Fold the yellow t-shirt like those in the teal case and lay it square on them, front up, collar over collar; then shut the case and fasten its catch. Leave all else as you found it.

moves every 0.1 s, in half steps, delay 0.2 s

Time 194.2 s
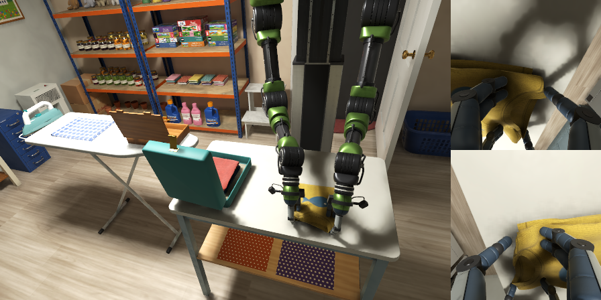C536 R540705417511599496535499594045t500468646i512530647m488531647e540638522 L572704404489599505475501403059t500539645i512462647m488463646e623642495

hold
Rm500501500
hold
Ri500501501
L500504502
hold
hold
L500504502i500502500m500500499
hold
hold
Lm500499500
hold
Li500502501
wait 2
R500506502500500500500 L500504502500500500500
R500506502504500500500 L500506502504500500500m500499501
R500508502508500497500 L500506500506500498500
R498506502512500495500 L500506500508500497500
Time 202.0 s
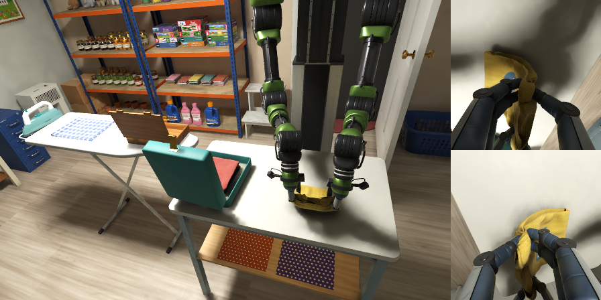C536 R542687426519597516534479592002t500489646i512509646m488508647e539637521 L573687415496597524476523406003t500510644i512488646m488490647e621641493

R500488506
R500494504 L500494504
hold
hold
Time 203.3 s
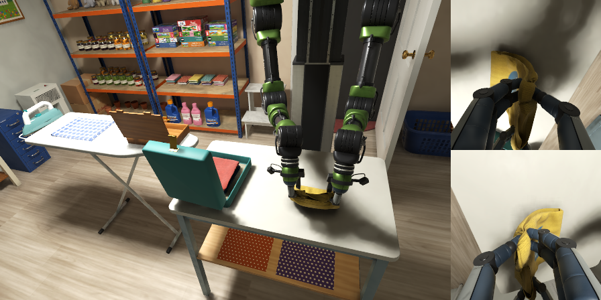C536 R542684428518597515534479592002t500489646i512509646m488508647e540638522 L573684416496597524475522406003t500510644i512488646m488490647e622641495

R500462524 L500462524
R500456526498500500500 L500456526498498500500
R498450528 L498450530498498500500
R496446532498500500500 L498444532
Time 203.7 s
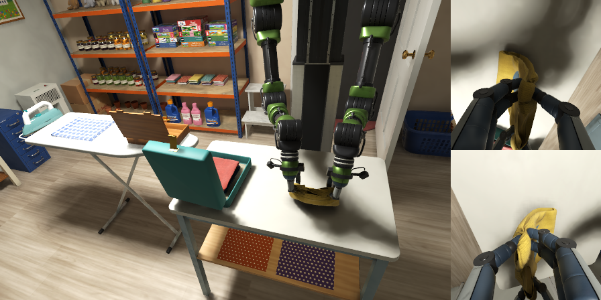C536 R543679431518597514535480592002t500489646i512509646m488508647e540639524 L574679420495597523475521405003t500510644i512488646m488490647e622642497

R497440534498500500500 L497440536496500500500
R495436537496500500500 L495436537
R493436537496500502500 L491436539496500502500
R491438537494500502500 L489438537496500502500
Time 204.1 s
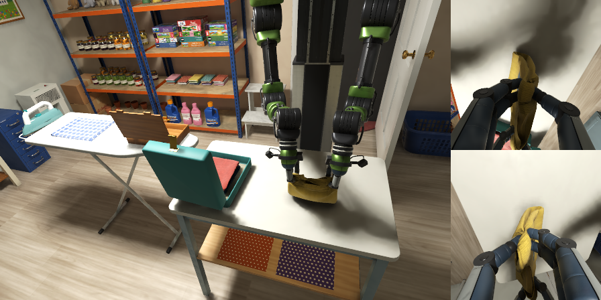C536 R542670436518598512535482592002t500489646i512509646m488508647e540641527 L573669425495598521476519405003t500510644i512488646m488490647e622643499

R489442535494500502500 L489442535494500502500
R487444533 L487444533
R484450531496500502500 L486450531494500502500
R486456527496500502500 L486454527
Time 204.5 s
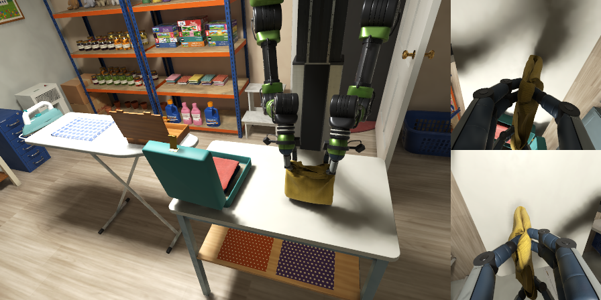C536 R540659442517598509535486593002t500489646i512509646m488508647e539642530 L571659430494598518476516404003t500510644i512488646m488490647e621644500

R486462523 L486462523496500502500
R488468521498500500500 L487468519
R489472517498500500500 L489472517498500500500
R491478515 L491478515498500500500
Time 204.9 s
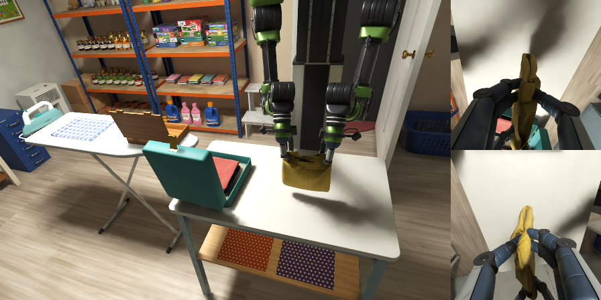C536 R538652446516599507535488593002t500489646i512509646m488508647e539643531 L569652434492599515476513404003t500510644i512489646m488490647e619643501

R495484510498500502500 L493484511
hold
hold
hold
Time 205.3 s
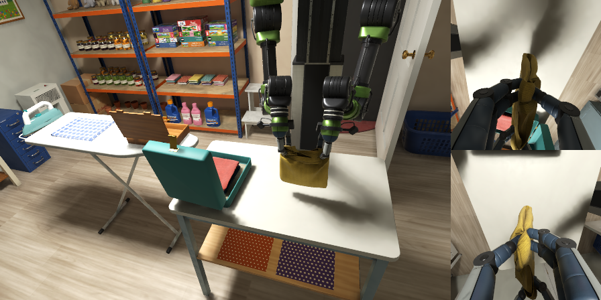C536 R536649448515599506535489593002t500489646i512509646m488508647e538643531 L567649436492599514476512404003t500510644i512489646m488490647e618643501

hold
hold
L502498502
R502498502
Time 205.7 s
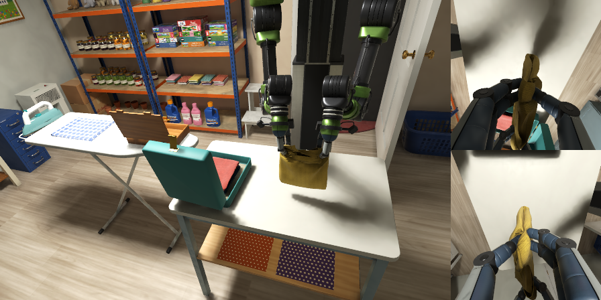C536 R536649448515599506535489593002t500489646i512509646m488508647e538643531 L567649436492599514476512404003t500510644i512489646m488490647e618643501

hold
L502498502
hold
hold
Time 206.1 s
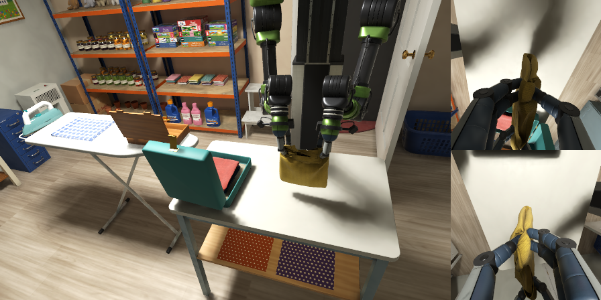C536 R537649448515599506535489593002t500489646i512509646m488508647e538643531 L568649436492599514476512404003t500510644i512489646m488490647e618643501

R500498502
hold
hold
hold
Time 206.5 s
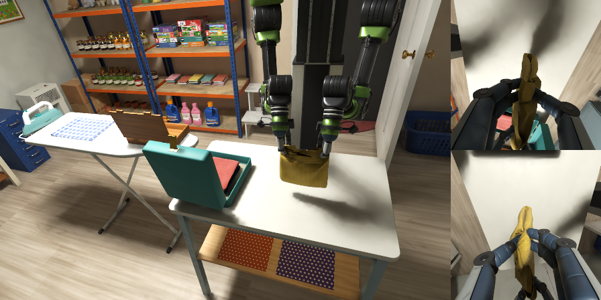C536 R537649448515599506535489593002t500489646i512509646m488508647e538643531 L568649436492599514476512404003t500510644i512489646m488490647e618643501

B496494500
B489482500
B480468500
R493496513498500498500 B473458500
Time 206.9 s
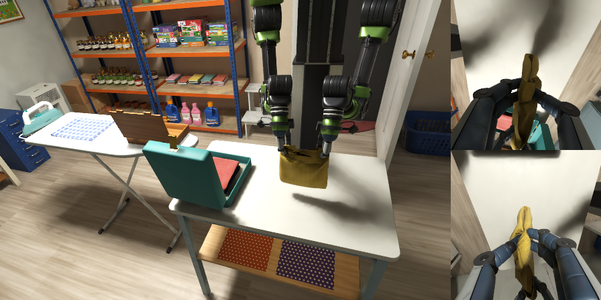C536 R536649448515599506535489593002t500489646i512509646m488508647e536643533 L567649437492599515476512404003t500510644i512489646m488490647e616643503

B469451500
B468450500
B471454500
B476463500
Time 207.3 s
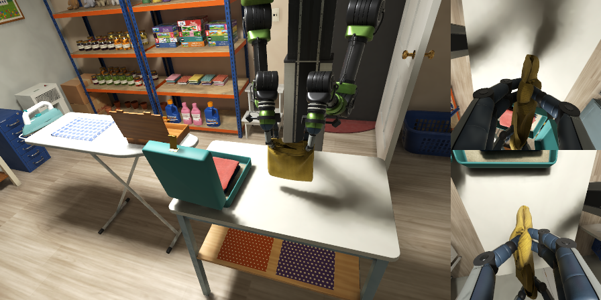C536 R523649466515599505535490593002t500489646i512509646m488508647e523643551 L554648455492599514476512404003t500510644i512489646m488490647e603643521

R507500491 B484475500
B493489500
B499492499
R506500498 B501483497
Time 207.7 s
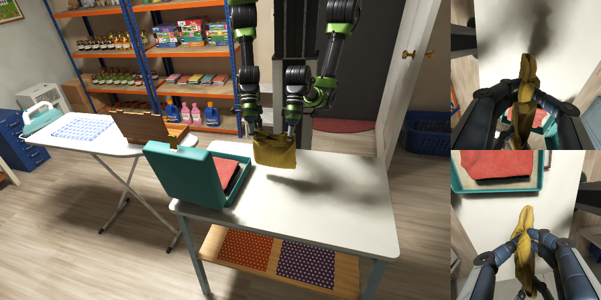C536 R513649479516599505535490593002t500489646i512509646m488508647e515643562 L544648468493599514476512404003t500510644i512489646m488490647e595643531

B500468495
B500456494
B499446492
B499439491
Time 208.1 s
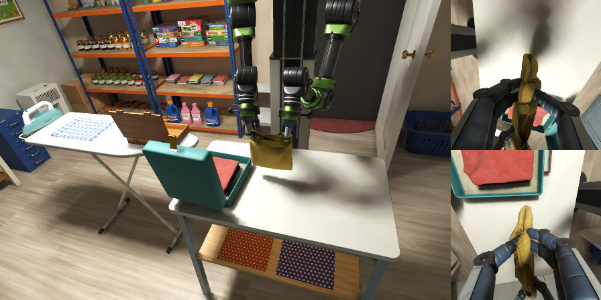C536 R506649481515599506536489593002t500489646i512509646m488508647e504643566 L537649469492599515475512404003t500510644i512489646m488490647e584643535

B499435490
B500436491
B500440491
B500447492
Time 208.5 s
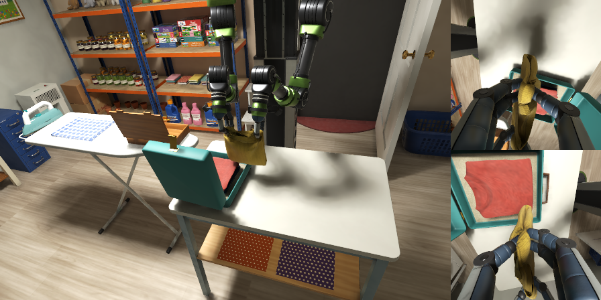C536 R478649494516599505539489592002t500489646i512509646m488508647e480643578 L508648481493599514472512405003t500510644i512489646m488490647e558643544

B500456493
B500467495
B499480497
hold
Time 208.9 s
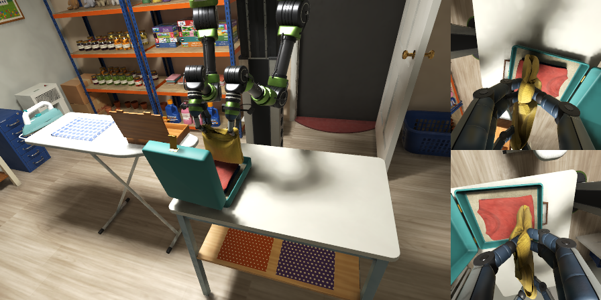C536 R456649503516599504540489591002t500489646i512509646m488508647e462643586 L486649490493599514470512405003t500510644i512489646m488490647e540643551

hold
hold
hold
hold
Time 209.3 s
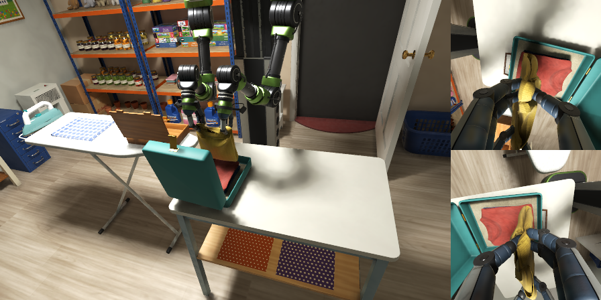C536 R454649504516599504541490591002t500489646i512509646m488508647e460643587 L484649491493599515470512405003t500510644i512489646m488490647e538643552

hold
hold
hold
hold
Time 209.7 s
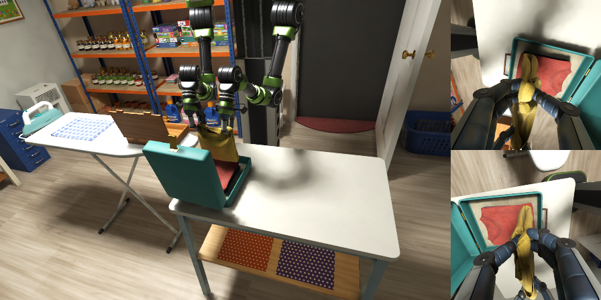C536 R453649505516599504541489591002t500489646i512509646m488508647e460643587 L483649491493599515470512405003t500510644i512489646m488490647e538643552

hold
hold
hold
R501500508 L501500508
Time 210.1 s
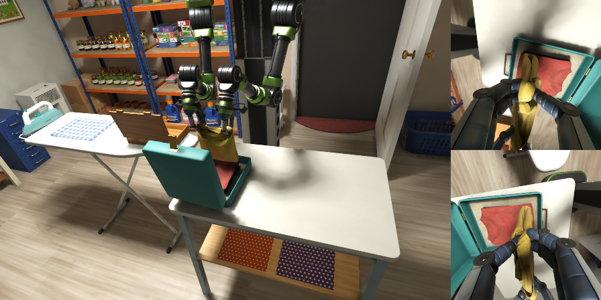C536 R453649504516599504541489591002t500489646i512509646m488508647e460643587 L484649491493599515470512405003t500510644i512489646m488490647e538643552

R503502514 L503502514
R505504518 L505504518
R507506517 L507506517
R507506517502500500500 L507506517502502500500
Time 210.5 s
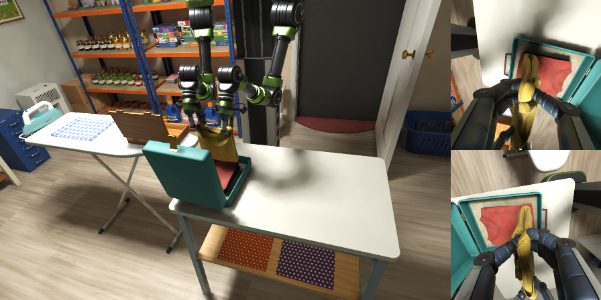C536 R453649505516599504541490591002t500489646i512509646m488508647e460643589 L484649492493599515470512405003t500510644i512489646m488490647e539644553

R506508520 L505508518
R506508520 L506508520
R506510520502500500500 L506512520
R508512519 L506512522
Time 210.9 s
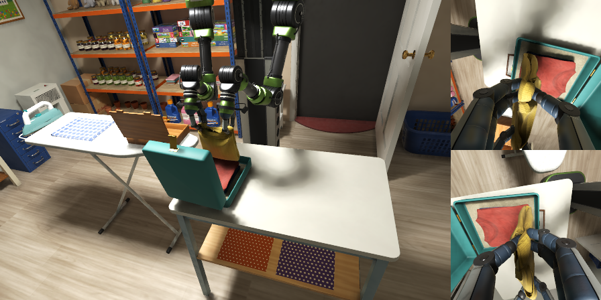C536 R455650508516599505541489591002t500489646i512509646m488508647e461645591 L485650495493599516469513406003t500510644i512489646m488490647e540645555

R508514521 L508514521502500500500
R508518521502500500500 L508518521
R508522521 L508522521
R508526519504500498500 L508526519502500498500
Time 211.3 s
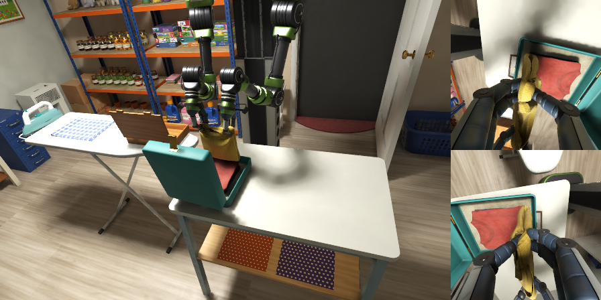C536 R456653511516599506541488591002t500489646i512509646m488508647e461646594 L486653498493598516469513406003t500510644i512489646m488490647e542646558

R505526514 L505524514504500498500
R500522504504500498500 L502524504
R495520492 L497520492504500498500
R492518481504500498500 L492518479504500498500
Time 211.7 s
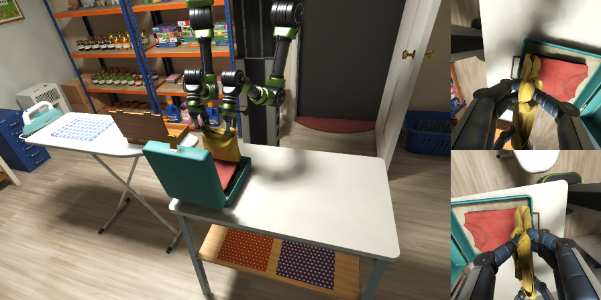C536 R457657514517598508540486590002t500489646i512509646m488508647e462647598 L487657501494598518469515406003t500510644i512489646m488490647e544647561

R490518471504500498500 L490516471504500498500
R487518465506500498500 L487516465506500498500
R487516461 L485516463
R487516463504500498500 L485518463504500500500
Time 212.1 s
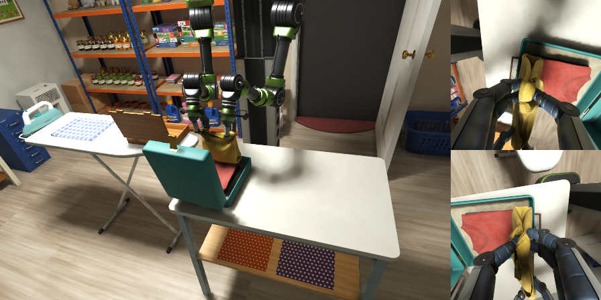C536 R455660511518598510540483590002t500489646i512509646m488508647e461646594 L486660497496598520470518406003t500510644i512489646m488490647e542646558

R487518465504500498500 L487520465504500500500
R487520467504500498500 L489520467504500498500
R487520467504500500500 L489520467504500498500
R487520467504500500500 L487520467504500498500
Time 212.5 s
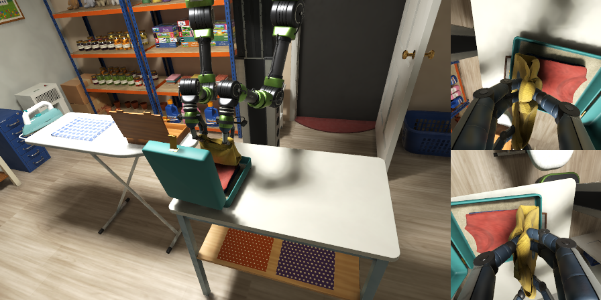C536 R453664504519597513540480589002t500489646i512509646m488508647e459643589 L483664491497597523470521407003t500510644i512489646m488490647e540644553

R488520469504500498500 L490520469504500498500
R490522471504500498500 L490520469504500498500
R490522473504500498500 L490522473504500500500
R490522475 L490522473504500500500
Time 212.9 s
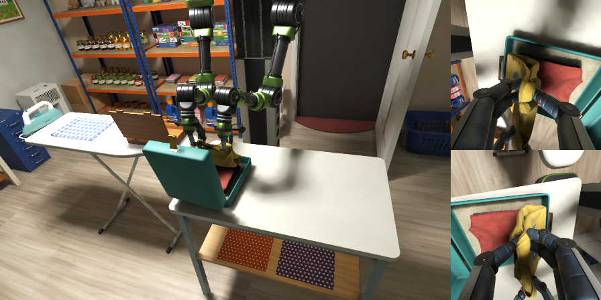C536 R451667498520597516540477589002t500489646i512509646m488508647e458641584 L481667485498597526470524408003t500510644i512489646m488490647e537641549

R490522475502500500500 L492524475504500500500
R492522477502500500500 L492522477
R492522479504500498500 L492522479502500498500
R492522481 L493522483502500498500
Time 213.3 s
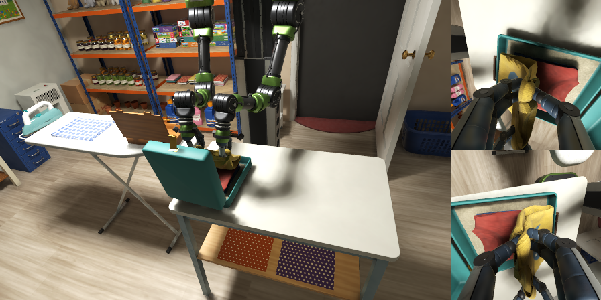C536 R449671494521596518539474588002t500490646i512509646m488508647e457639580 L479671480499596529470527409003t500510644i512489646m488490647e535639545

R493520483 L495520482
R493520485502502500500 L495520484502500500500
R495518486 L495518486502500500500
R495518488502500500500 L495518488502500500500
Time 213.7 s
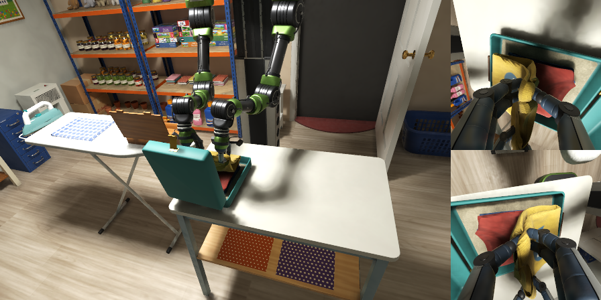C536 R448675490522595520539472588002t500490646i512509646m488509647e456637577 L478675477500595530470529409003t500510644i512489646m488490647e534637543

R495518490502500500500 L495516488502500500500
R495516490 L497516490
R497514490 L497514492
R497512492500500498500 L498514494
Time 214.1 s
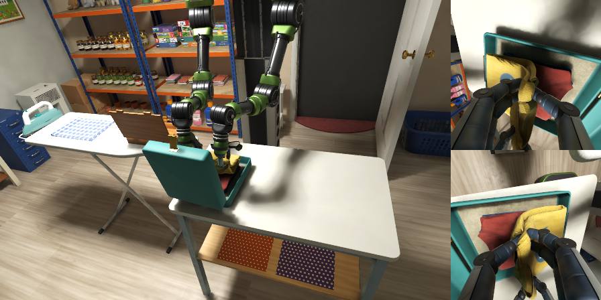C536 R447679488523595522539471587002t500490646i512509646m488509647e455635575 L477679475501595532470530409003t500510644i512488646m488490647e533636541

R498512494502500498500 L498512494502500500500
R498512496 L498512494
R500510496 L498510494
R500506496 L498506496500500498500
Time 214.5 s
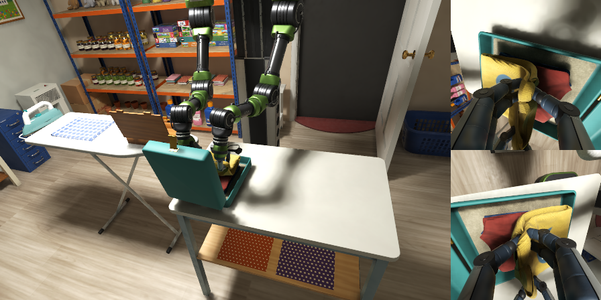C536 R446681486523595522539470587002t500490646i512509646m488509647e455634574 L476681473501595532470531410003t500510644i512488646m488490647e532635540

R500502498 L500502500
hold
hold
hold
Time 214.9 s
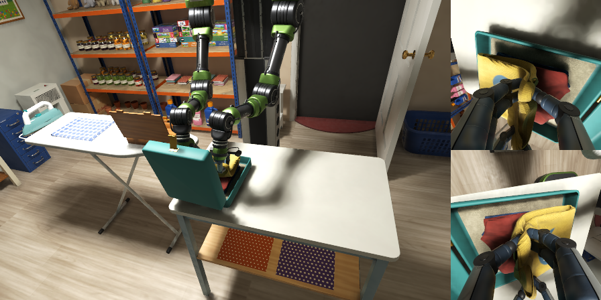C536 R446682485524594523539469587002t500490646i512509646m488509647e455633573 L476682472501594533471532410003t500510644i512488646m488490647e532634539

hold
R500500500 L500502498
R500502498502500500500 L498504496502500500500
R498506496 L498506494
R496508494502500500500 L498506494504498500500
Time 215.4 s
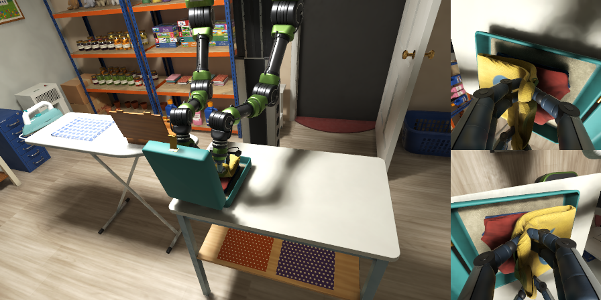C536 R446683485524594523539469587002t500490646i512509646m488509647e455633573 L476683472502594533471532410003t500510644i512488646m488490647e532634539

R495510492504500498500 L497508492
R495512490 L495510490504498498500
R495514488504500498500 L495514490
R495516488504500498500 L495516488504500498500
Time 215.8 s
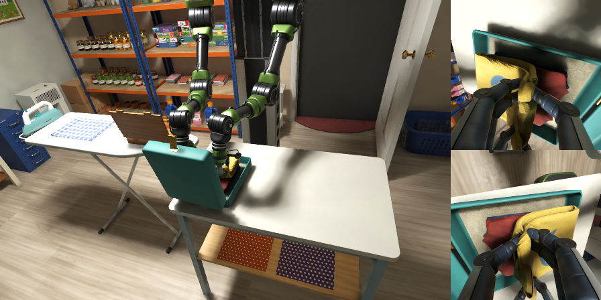C536 R445685484524594525538467586002t500490646i512509646m488509647e454631570 L475685471502594535472534410003t500510644i512488646m488490647e530632537

R493518488504500498500 L495518488504500498500
R493516488504500498500 L495518486504500498500
R495518490504500500500 L495518490504500498500
R497516492504500500500 L497516492504500500500
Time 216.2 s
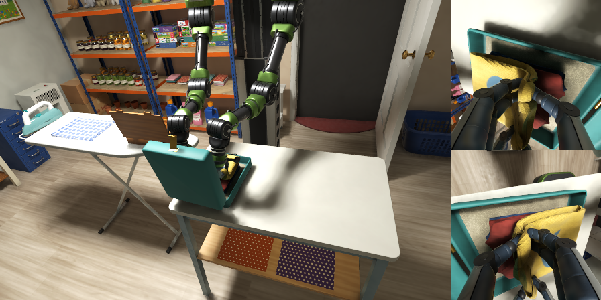C536 R444688481526593527538464585002t500490646i512509646m488509647e453628567 L474688468503593537472537411003t500510644i512488646m488490647e528629533

R498518496 L500518498
R498516498 L500518498
R500516502 L500518500
R500514502 L500514502
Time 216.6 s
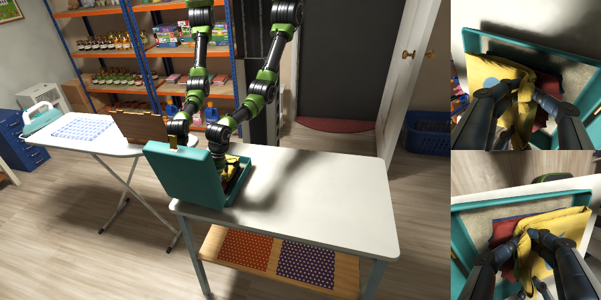C536 R443691480526592529538462585002t500490645i512509646m488509647e452625564 L474691467504592539472539412003t500510644i512488646m488490647e527626531

R500510504
L502504502
hold
hold
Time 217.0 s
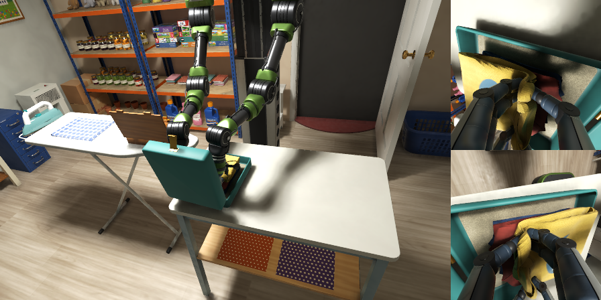C536 R443693480526592529538463585002t500490645i512509646m488509647e452625563 L473693467503592539472538412003t500510644i512488646m488490647e527626531

hold
R500500500496500502500t500515493i500491496m500488494 L500500502496500500500t500489495i500509496m500512495
R500500498492500503500t500498498i500505499m500504498 L500498498492500501500t500504500i500496500m500497499
R498498496488500505500t500480500i500521501m500521500 L500498496488500503500t500521502i500481501m500480500
R498496496486500505500t500473501i500525501m500525500 L500496496486500505500t500527502i500477501m500475500
R498494494487500507500t500472501i500524501m500527500 L498496496486500505500t500526501i500477500m500474499
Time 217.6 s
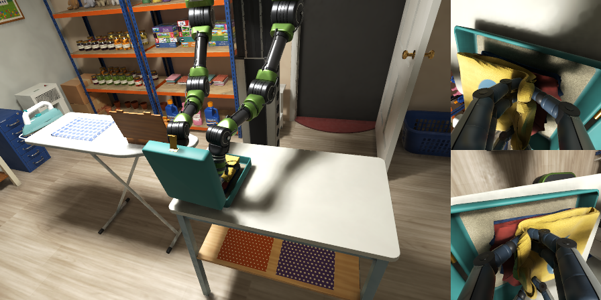C536 R443693479525593527538465586005t500489645i512512646m488511646e452626565 L473693466503593537472536411008t500512644i512486646m488488647e527627532

R500496496486500505500i500512500m500514500 L498496496486500505500i500488499m500486499
R500498494486500505500t500488499m500505500 L498498494486500505500t500511500i500496500m500495500
R498498494486500505500t500496499 L498498494487500507500t500507500
R498498494487500507500t500500499 L498498494487500507500t500504500m500501500
